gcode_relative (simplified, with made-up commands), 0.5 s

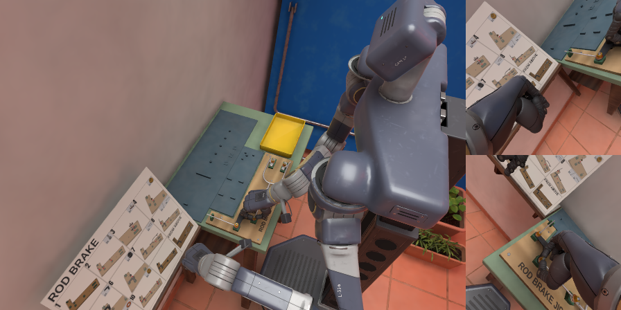R 289 108 26, 3 1 -100, 95 30 3, 0, tips 17 35 106, 18 56 109, 6 45 70, -10 42 62, -21 40 56. L 362 338 66, -1 0 -100, -90 43 1, 0, tips 21 -44 80, 18 -47 124, 6 -44 74, -10 -40 66, -22 -39 60. Base. Camera 138 635 1005, 26 -59 -76, -92 -39 0

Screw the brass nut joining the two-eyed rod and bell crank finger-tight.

T1 G91 G1 X0.0 Y0.0 Z0.0 A0.0 B0.0 C0.0 S4.1
T1 M100 (thumb) -7.7 -3.7 1.3
T1 M100 (index) 6.2 5.5 1.3
